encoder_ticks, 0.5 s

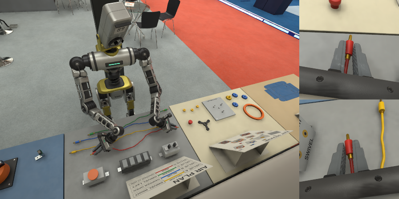R joints 33 4 -37 68 -32 -109 -80, 505 -253 55, 15 -81 -57, -98 -18 0, 14. L joints 31 14 -34 72 -28 -102 -85, 517 331 54, 19 80 -57, 97 -23 0, 14. Torso joints 485. Base. Camera 937 -125 1001, -59 30 -75, 37 92 8
2419,2094,1631,2825,1680,805,1135,14,2401,2209,1661,2872,1731,888,1084,14,485,0,0,2048

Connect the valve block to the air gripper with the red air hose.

2379,2144,1551,3012,1700,852,997,0,2349,2280,1607,3072,1766,944,957,0,485,0,0,2048
